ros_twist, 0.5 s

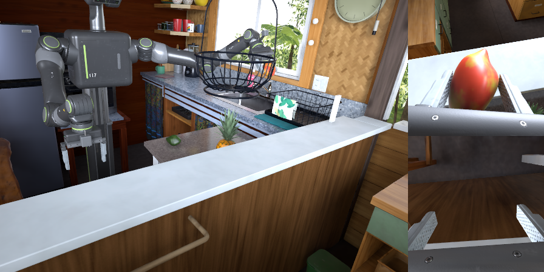R 641 -234 1049, 0 0 -100, 0 100 0, 110. L 686 596 1341, 75 -10 -65, -22 -97 -11, 62. Camera 1554 -412 1527, -74 56 -39, 58 81 6

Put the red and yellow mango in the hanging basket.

right_twist: {linear: {x: 0.000, y: 0.000, z: 0.000}, angular: {x: 0.00, y: 0.00, z: 0.00}}
right_gripper: {position: 0.110}
left_twist: {linear: {x: 0.054, y: -0.201, z: 0.130}, angular: {x: -0.14, y: -0.25, z: -0.10}}
left_gripper: {position: 0.056}
